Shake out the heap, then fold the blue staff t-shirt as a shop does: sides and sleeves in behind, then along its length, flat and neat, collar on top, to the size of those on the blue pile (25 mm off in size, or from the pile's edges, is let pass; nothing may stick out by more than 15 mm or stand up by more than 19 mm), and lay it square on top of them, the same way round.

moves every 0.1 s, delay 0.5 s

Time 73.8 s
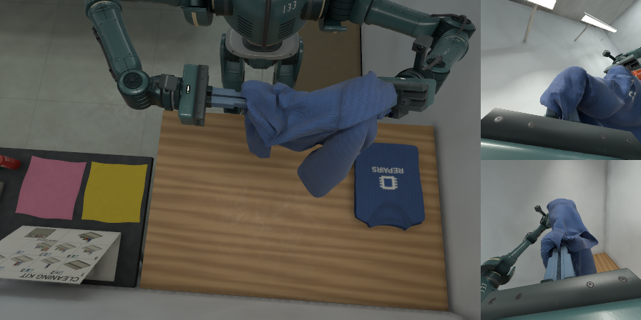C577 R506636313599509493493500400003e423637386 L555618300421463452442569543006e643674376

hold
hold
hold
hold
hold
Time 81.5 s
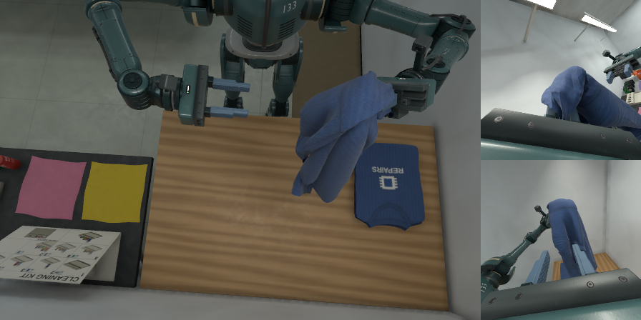C577 R506636313599509493493500400044e423637386 L555618300421463452442569543006e643674376

R484496500499507494500 L486486481498486499500
R483496499499508493500 L486485481497485498500
R483496499499508494500 L487487482497485498500
R484496499499507495500 L488489482498485497500
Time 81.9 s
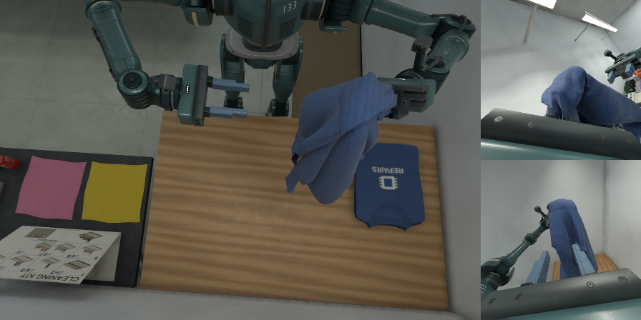C577 R505636313599507492492500400044e422638386 L555617299421463451441569542006e643673376

R484497500499506496500 L488490483499485495500
R483497500499506496500 L488490485499485494500
R482497500499507496500 L488490486500485495500
R483498499499507496500 L489491486500485495500
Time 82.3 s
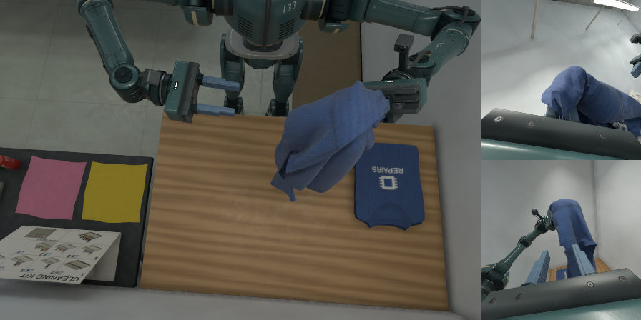C577 R499635312598499482482500402044e415641391 L550612292431463438436572527006e638662374

R484498499499506496500e488512508 L490492487499485495500
R487498499499505497500e490511506 L492494490499488496500
R491499500499503498500 L494496494500491497500e482486503
R496499501 L497498497500495498500e491493501
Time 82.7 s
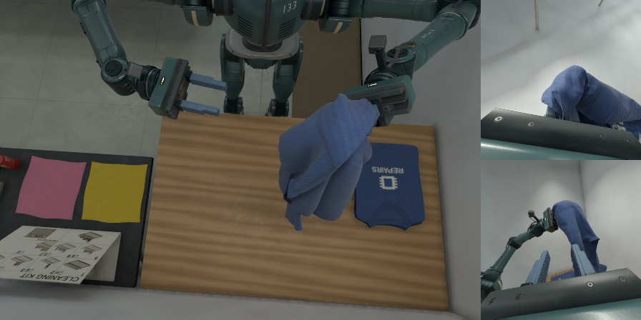C577 R492633312596492472472499404044e409644396 L545608284444465425437577512006e628646375

R499499500500501500500
hold
hold
hold
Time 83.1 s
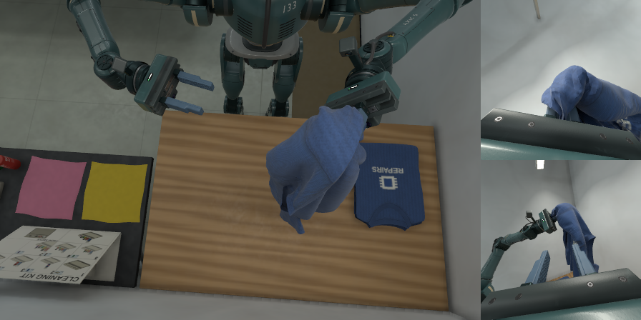C577 R486632312593487465464500407044e404649400 L541604279457468416441581499006e616632378

hold
hold
L500499501
hold
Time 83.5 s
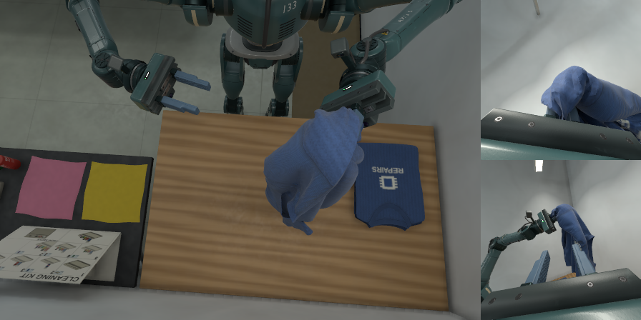C577 R484632312591486462462500408044e403649401 L540603278461469413443582496006e613630379

hold
hold
hold
hold
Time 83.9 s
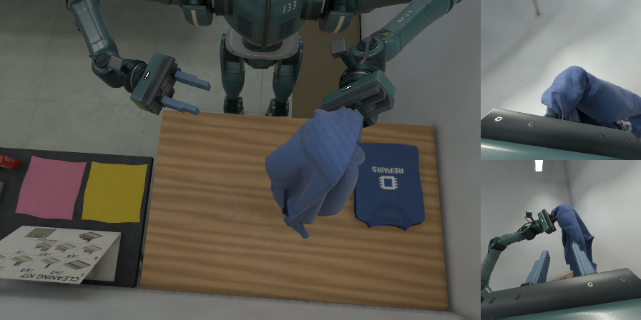C577 R484632312591486462462500408044e403649401 L540603278461469413443582496006e613630379

hold
R500501499
R499502496501502498500
R498504492502505496500
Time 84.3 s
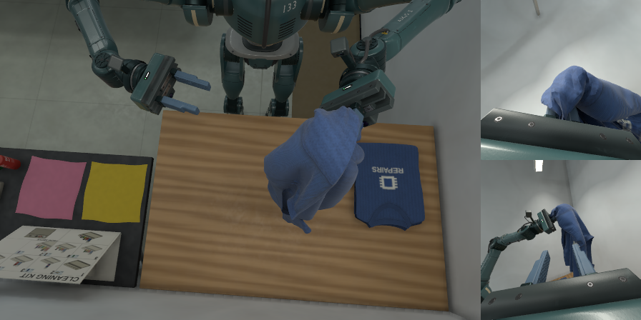C577 R484632312591486462462500408044e403649401 L540603278461469413443582496006e613630379

R496507487503507495500
R493512483504510494500
R490518479505513494500
R486525476506516495500
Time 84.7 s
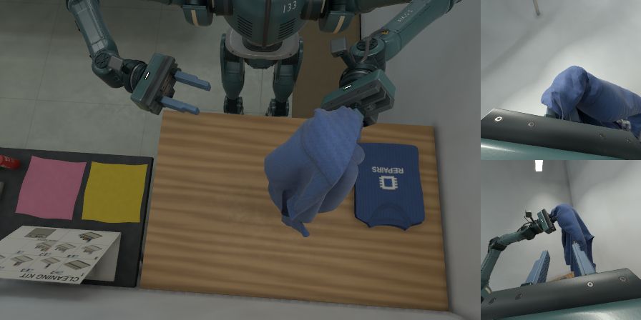C577 R484632312591486462462500408044e403649401 L540603278461469413443582496006e613630379

R482534475508518498500
R478544477510520501500
R475553481512520505500
R473561487515519508500
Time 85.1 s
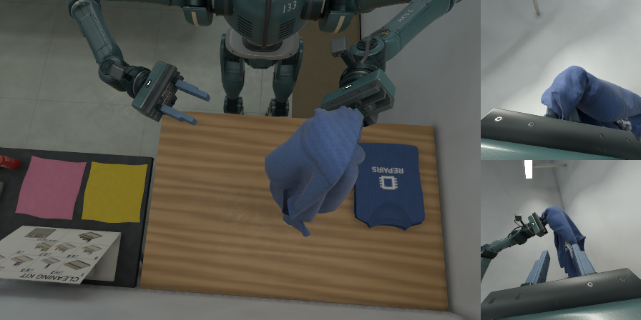C577 R483635307587482454454505411044e401653399 L540603279461469413443582496006e613630379

R473567494518517511500e490526508
R474571503519515514500e491525509
R476573513521511516500e492521512
R477568520521508517500e492519514
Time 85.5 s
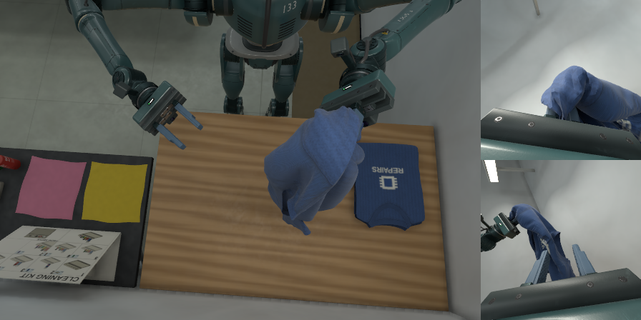C577 R475650296569485429431518429044e397664398 L540603278461469413443582496006e613630379

R479564526520505518500e494516513
R482557530519502517500e495512513
R485549531518500515500e496512511 L500500500
R487540529516499512500e497511509
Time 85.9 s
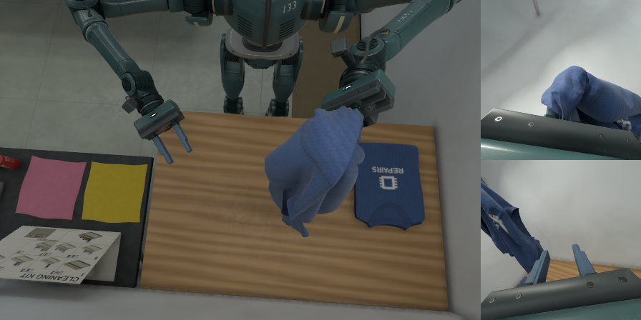C577 R463679294549515414413520455044e393675402 L540603278461469413443582496006e613630379

R490530525512498510500
R493520518509498507500
R496511510505499504500
R499504504502500501500
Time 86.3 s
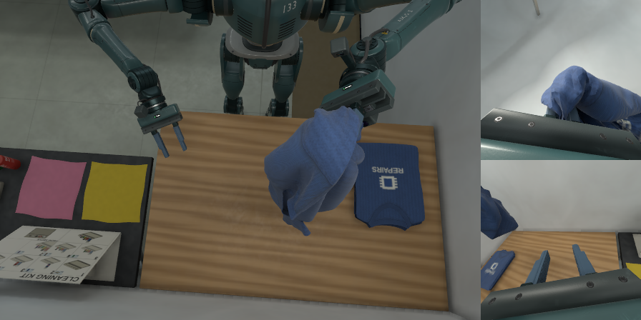C577 R454706305533551420406508466044e390682408 L539603278461469413443582496006e613630379

hold
hold
L488554505e512520482
L476607510e515539464
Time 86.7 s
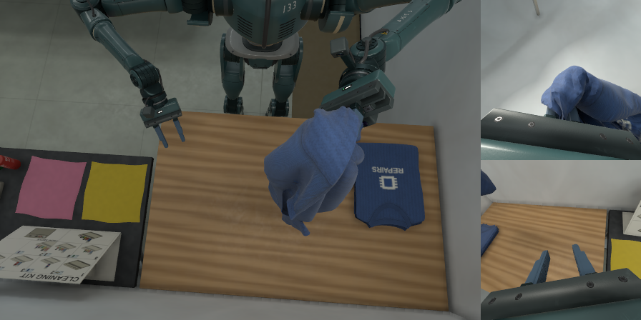C577 R450720316526569433407500464044e389685411 L539603278461469413443582496006e613630379

L479593509e508534469
L490536506499501501500
L494464503e492484509
L491407501500500499500e475459527
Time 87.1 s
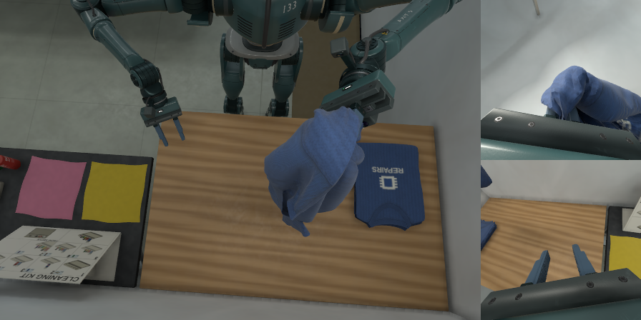C577 R449721317525571434407500464044e389685412 L539603278461469413443582496006e613631379

L485452505e481475514
L480558511e498516481
L486597507501500501500e504532467
L495553503e501520481
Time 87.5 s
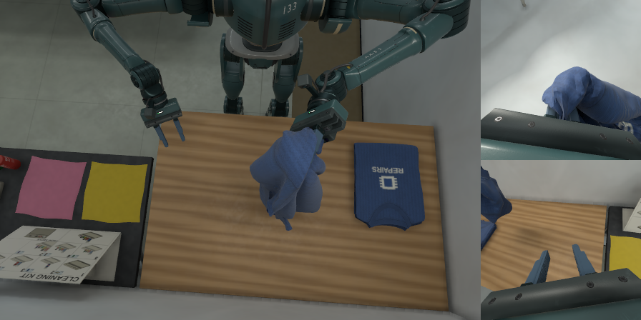C577 R449721316525571434407500464044e389686412 L532636281461469413443582496006e617642368

L496479503e495492505
L491411502499500499500e483464528
L486434505
L481539510e491508486
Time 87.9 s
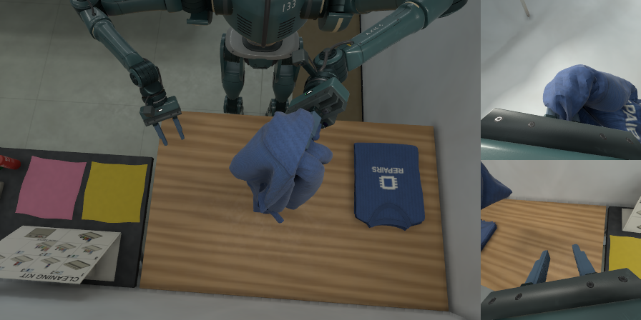C577 R449721317525570434407500464044e389685412 L526626284461469413444583496006e611636370

L485597507501500500500e496530466
L493563503e497521477
L495494503e496497500
L492434503e491475521
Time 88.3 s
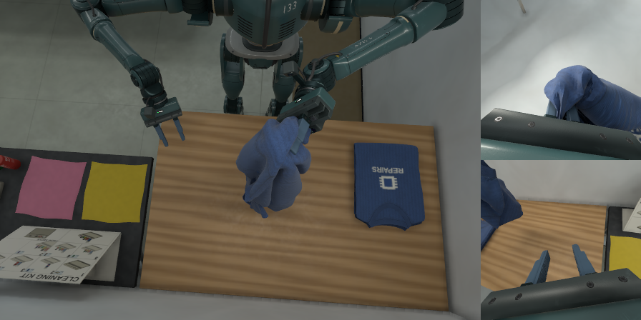C577 R450721317525571434407500464044e389685412 L524629284461469413443582496006e608634371

L491419502e488470527
L495453501e492483517
hold
hold
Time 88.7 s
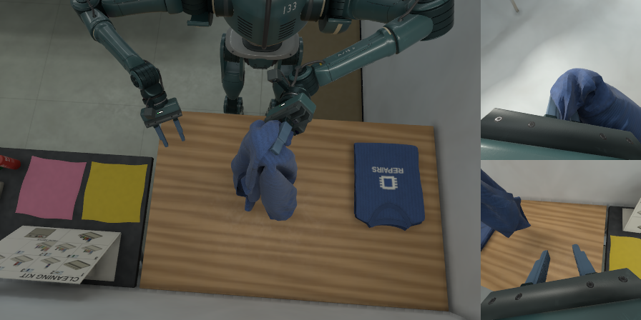C577 R449721316525571434407500464044e389685412 L518641287461469413444583496006e605639364

hold
hold
hold
hold
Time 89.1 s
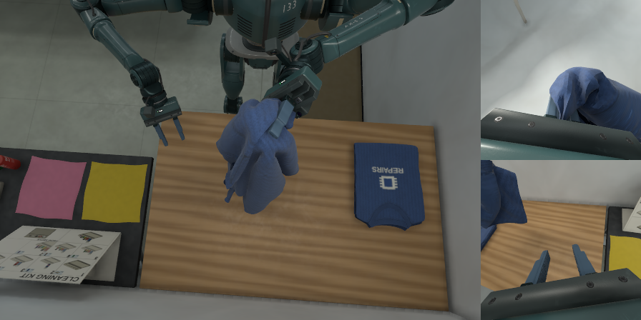C577 R449721317525571434407500464044e389685412 L515617288461469413444582496006e601630372

hold
hold
hold
L500499500
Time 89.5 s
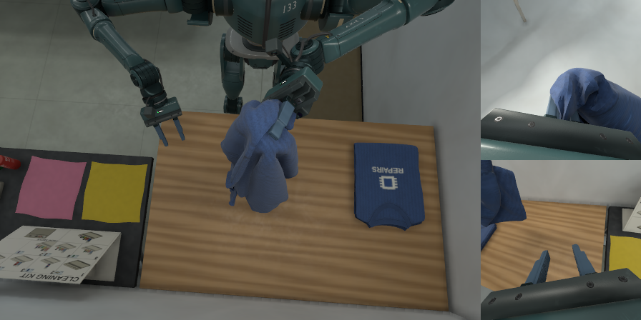C577 R449721317525571434407500464044e389685412 L515617288461469413444582496006e602630372

hold
hold
hold
hold
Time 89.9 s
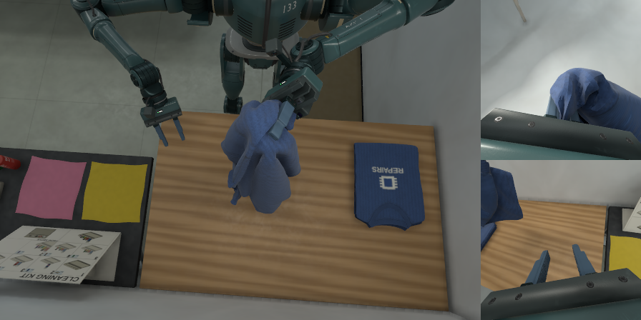C577 R449721317525571434407500464044e389685412 L515617288461469413444582496006e602630372

hold
hold
hold
hold
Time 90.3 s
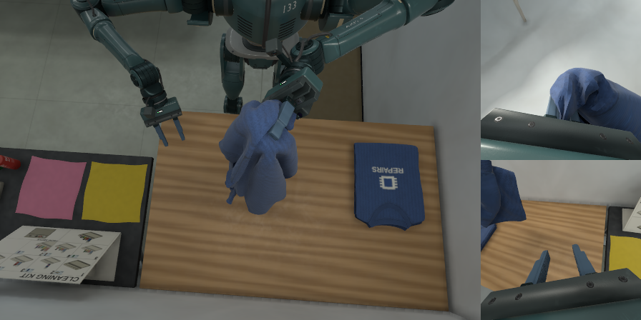C577 R449721317525571434407500464044e389685412 L515617288461469413444582496006e602630372

hold
hold
hold
hold
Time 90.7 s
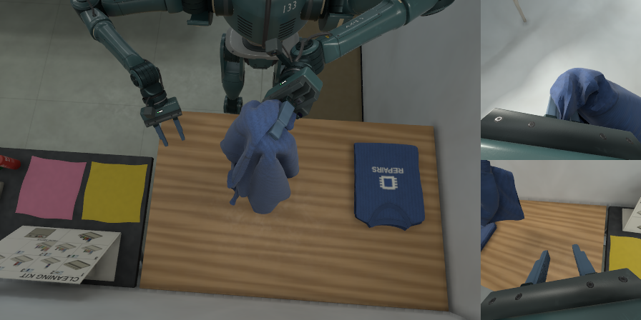C577 R449721317525571434407500464044e389685412 L515617288461469413444582496006e602630372

hold
hold
hold
hold
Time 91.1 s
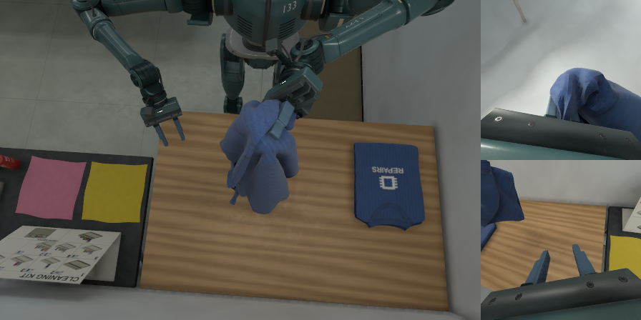C577 R449721317525571434407500464044e389685412 L515617288461469413444582496006e602630372

hold
hold
hold
hold
R497500503501501500500 L494507506500500500500
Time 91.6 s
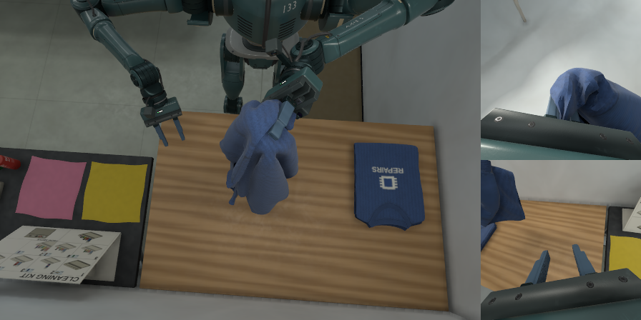C577 R449721317525571434407500464044e389685412 L515617288461469413444582496006e602630372

R494501506502502501500 L488515512501500499500
R491502509503503501500 L481524519502500498500
R489503512504504501500 L478530524502500498500e485495500
R488504513504504501500 L477535525503500498500e482495499
R489504512504504501500 L479536524503499498500e481498496
R488505510505505502500 L481537521503499498500e481500494
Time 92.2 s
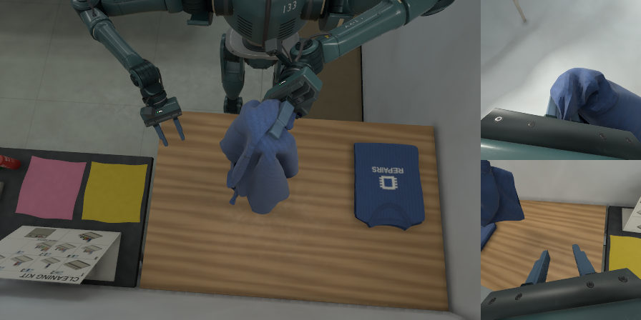C577 R449721317525571434406500465044e389685412 L515617288461469413443582496006e601630372

R489506509505504502500 L484537519503500498500e481501494
R489506509504504501500 L487538518503500498500e482503493
R489507509504505501500 L490539517503500498500e483505491
R489508508505505501500 L494540516503500498500e484506491
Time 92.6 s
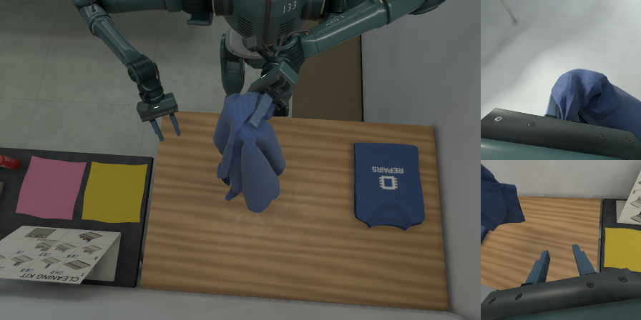C577 R445722322520575437405500470044e388686416 L506631298460474412446584499006e596628372

R489508507505505501500 L497541514503500498500e486507490
R488510506505505501500 L499542512504500497500e486509489
R487513506506506501500 L500545512505499496500e486510488
R487515506507506501500 L501547511505499495500e484512488
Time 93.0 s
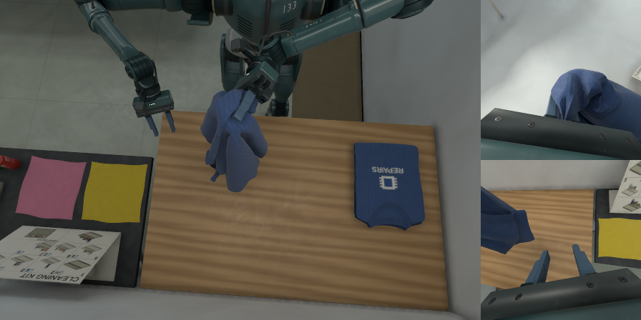C577 R440725326515579441403500476044e388687419 L499648307460479411449586503006e588629369

R488516505506506501500 L501548510505500496500e483514487
R490515504506506501500 L501546509505500496500e483516486
R492513504506506501500 L501544508505500495500e484517487
R496510503506505500500 L502542506506500494500e487515489
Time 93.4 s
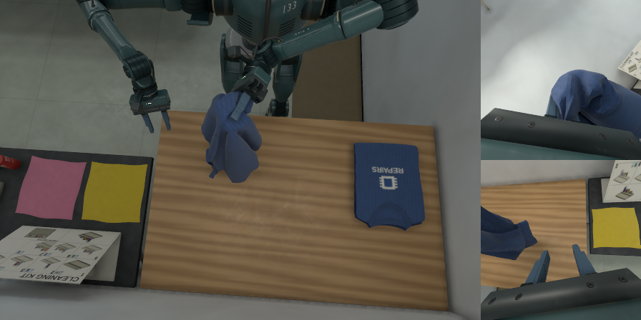C577 R435728329510583445401500483044e388687421 L497663312459484410452587506006e581632365

R498508502505504500500 L505540504508499494500e492513491
R499506501503503500500 L512538503509499493500e500510492
R500505501503503500500 L519536502509499493500e507507493
R500504500503502500500 L527534501509499492500e513504495
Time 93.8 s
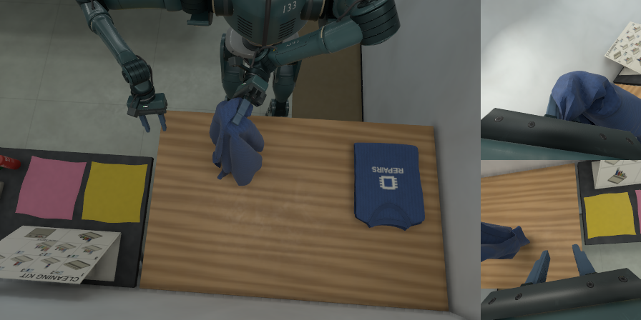C577 R430735332503588453400500493044e388688421 L497686317459495409458590513006e574638359

R500504500503502500500 L533534501510499492500e520505495
R500504501502502500500 L538533501510499492500e527505495
R501504501502502500500 L541532500510500492500e539513493
R500503501503502500500 L543531500509500492500e554524491
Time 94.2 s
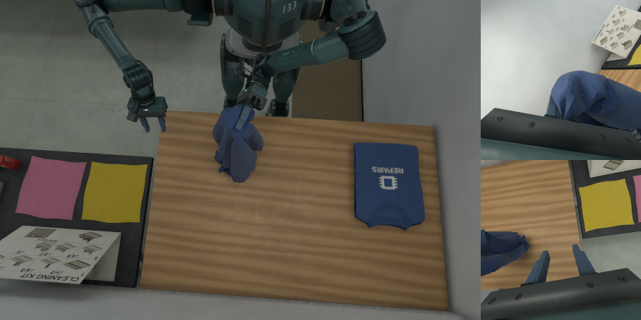C577 R428739333501592460400500499044e388687418 L500704319460508409467591523006e570644355

R500503500503502500500 L544531499509499492500e562532493
R500503500503502500500 L542531499509499492500e560533500
R500504501503502500500 L541531499509499492500e558533507
R500504501503502500500 L538532499510499493500e555533512
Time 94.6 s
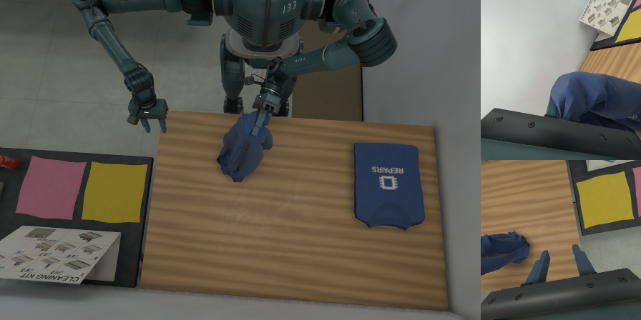C577 R428741333499593464400500503044e388687416 L514719319464526410477590536006e578647352

R500504501503503500500 L536532499511500493500e550531517
R501504500503504500500 L535533499512500493500e545529521
R501504499503504500500 L535533499512500493500e541528524
R501504499503504499500 L535533500512500493500e536526525
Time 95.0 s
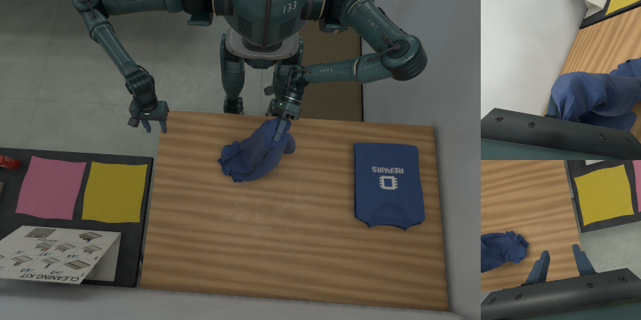C577 R428742333498594467400500505044e388687414 L530731319468540414486587547006e603659350

R501504499503504499500 L536533500512500494500e530525526
R502504498503504499500 L536533500512500494500e526520525
R503504498504504500500 L536532500512500493500e520518522
R503505498504505500500 L535530500512501493500e515516519
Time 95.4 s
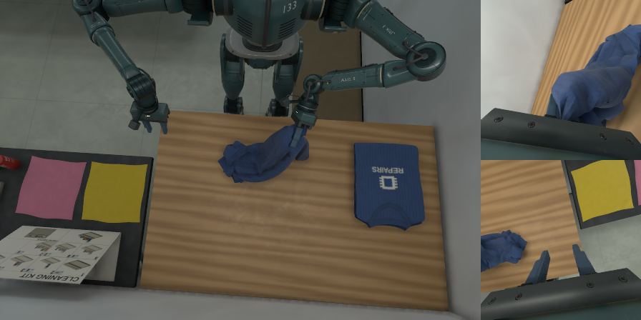C577 R428744333497596472401500510044e389687411 L549747319474559424496578562006e625673356

R503505498503505500500 L535530500513501493500e512515518
R502505498503504499500 L534528500513500493500e509513513
R503505498503504499500 L533527501513500494500e505508508
R504505498503505499500 L533526501515499495500e502506504
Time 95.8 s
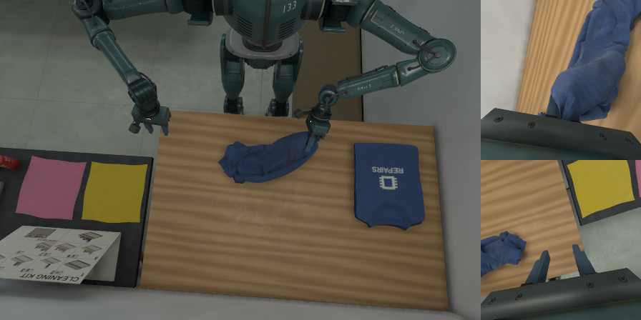C577 R429746333497597477401501516044e390687408 L564762319481574436502566575006e638684367

R505506498503506499500 L533525502516498496500
R505506497503506499500 L531524503517498497500
R505506497503506499500 L531523502517499497500e496504494
R506506498503506499500 L531521502517499496500e496510495
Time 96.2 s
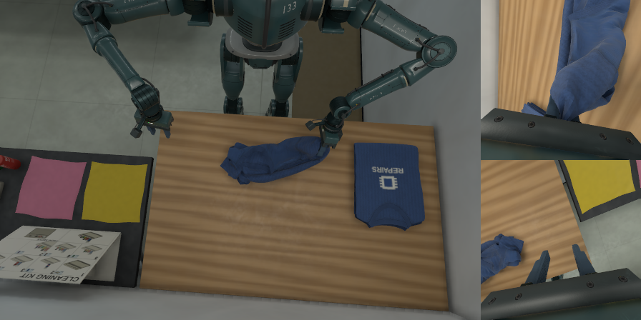C577 R430748332496598482403500523044e391687404 L579775319488587452508549586006e644691375

R507506498502506499500 L529519503516499497500e494508492
R506505497502505499500 L522515503513499498500
R504504498 L516510502509499498500
R502501499501501500500 L508505501505499498500
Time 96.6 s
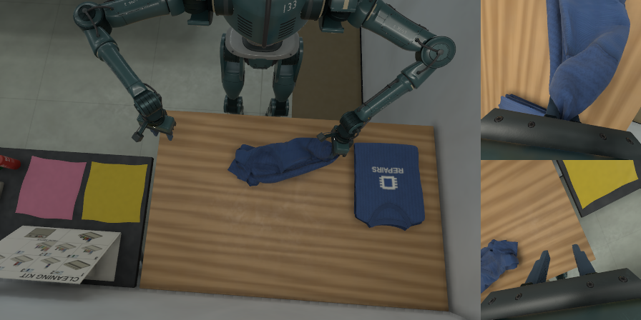C577 R432750331496599487405500531044e392686399 L594786319494596473509527596006e644692375

R501500500500501500500
hold
hold
hold
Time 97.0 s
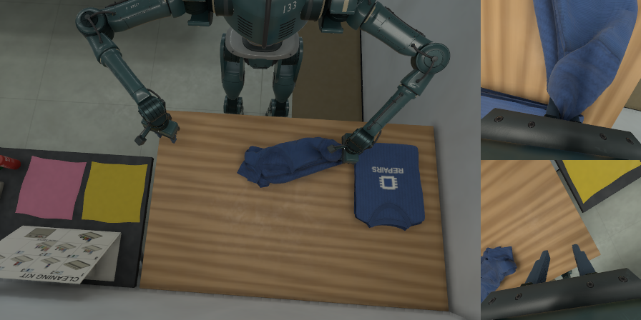C577 R434753330496600491408500539044e394687395 L605794320498600494508507599006e642696372

hold
hold
hold
hold
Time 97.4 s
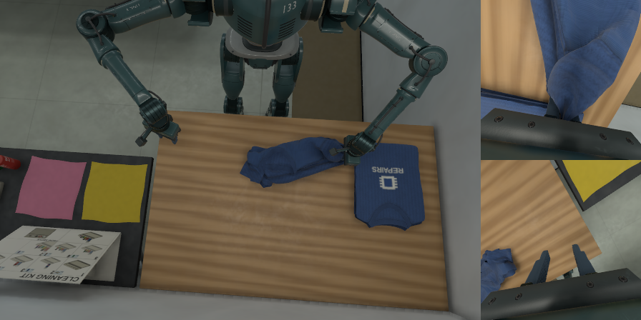C577 R435753330496600492409500541044e394687394 L608796320500600500507500600006e641696371

R508502494
R519504487500501500500
R530507480501502500500
R536510476501502499500
R539513476501502499500
R539515478501502500500
R538516480500502500500
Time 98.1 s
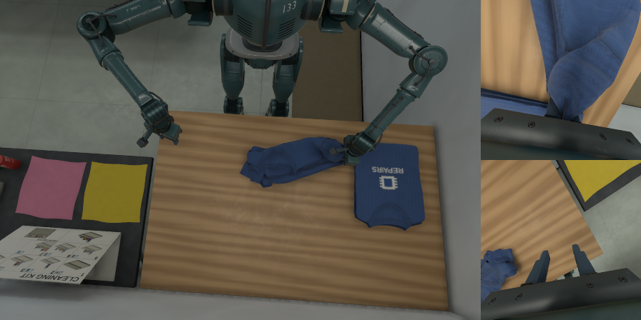C577 R437754328496600492409500541044e395687393 L607796320500600500507500600006e641696371

R537517483500503499500
R537518486500503499500
R536520490500502499500
R535521493500501499500
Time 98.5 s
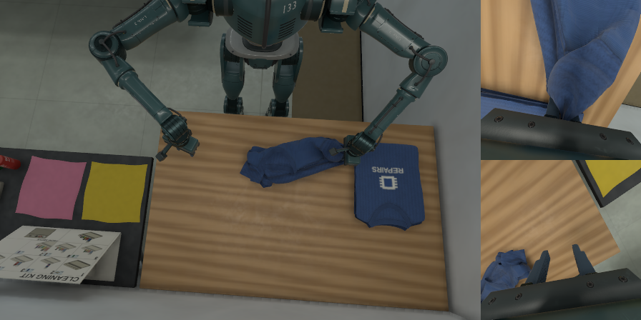C577 R453759318497600494410500544044e404689378 L608796320500600500507500600006e641696371

R534522496501501499500e527509484
R534524498
R533526499501500499500
R532529500501500499500
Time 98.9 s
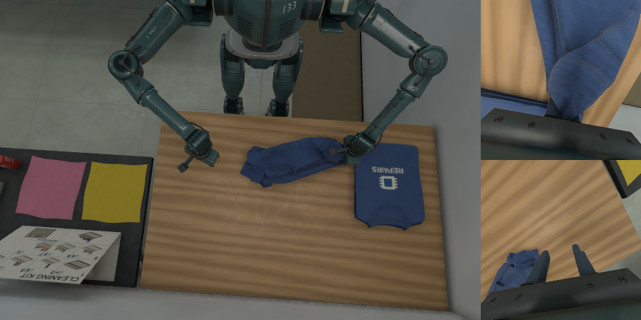C577 R469767311497600495412500547044e417693365 L608796320500600500507500600006e641696371

R532531500501500499500
R531534502501500499500
R529534504501500499500
R524529505501500499500
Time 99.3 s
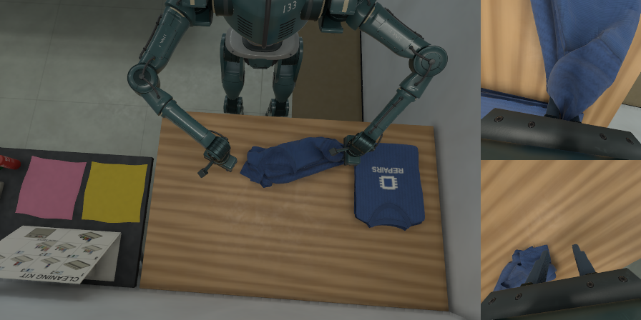C577 R484777309498600497413500549044e429698358 L608796320500600500507500600006e641696371

R517521504
R508511502500500500500
hold
hold
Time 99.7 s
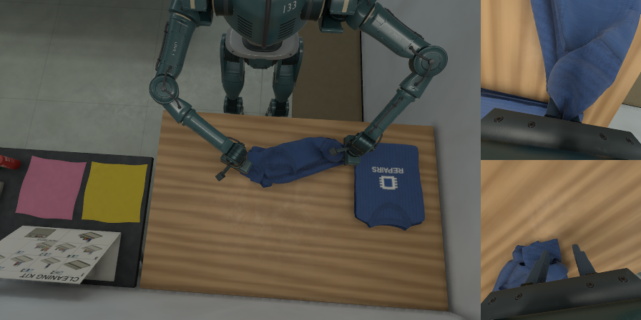C577 R498791309499600499413500549044e442707354 L608796320500600500507500600006e641696371

hold
hold
hold
hold
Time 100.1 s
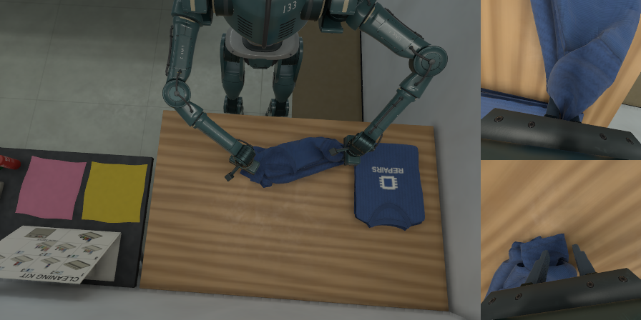C577 R504798311500600500413500549044e450713353 L608796320500600500507500600006e641696371

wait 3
R500503500
R500507500
R500512500
R500515500
R499516500
R499515500
R499515500
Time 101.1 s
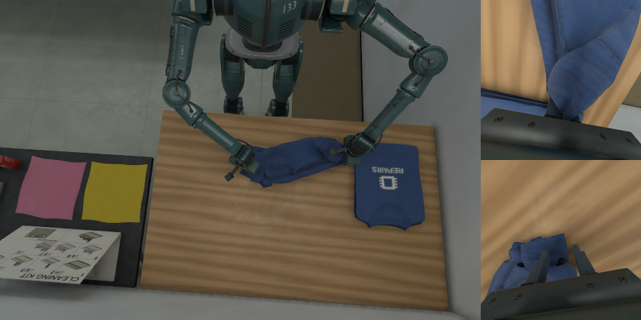C577 R504799311500600500413500549044e450713353 L608796320500600500507500600006e641696371

R499515500
R500513501
R500509500
hold
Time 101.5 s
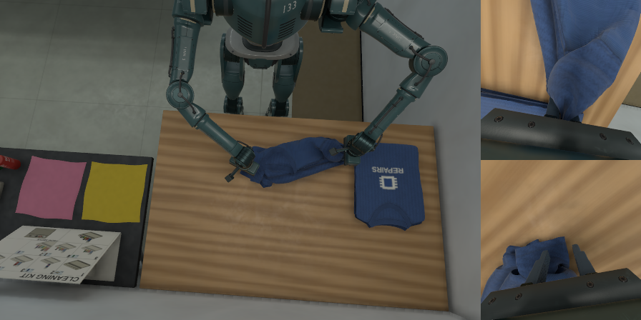C577 R504805311500600500413500549044e452717354 L608796320500600500507500600006e641696371

R499504501501500500500
hold
hold
hold
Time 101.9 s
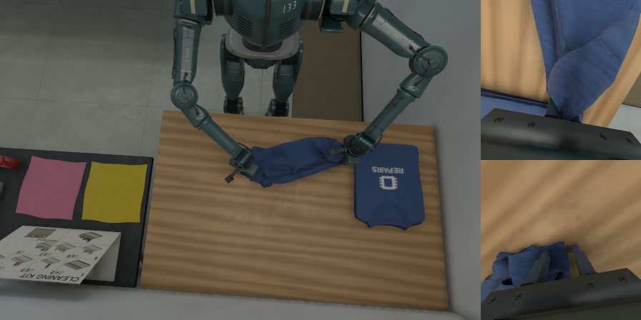C577 R503810311500600500413500549044e455720355 L608796320500600500507500600006e641696371

R499504501500500501460
R499504501500500501460
R499504501501500501461
R498504501
